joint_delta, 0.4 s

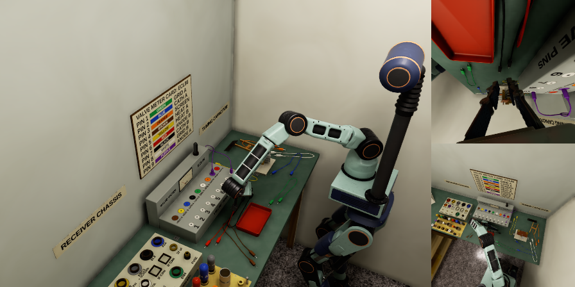R joints -39 64 23 73 127 -92 140, 446 274 87, 16 -73 -66, 90 39 -20, 23. Torso joints 378. Base. Camera -159 1411 1226, 47 -68 -56, -83 -56 0

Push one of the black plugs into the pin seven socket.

R506512484481546521645500
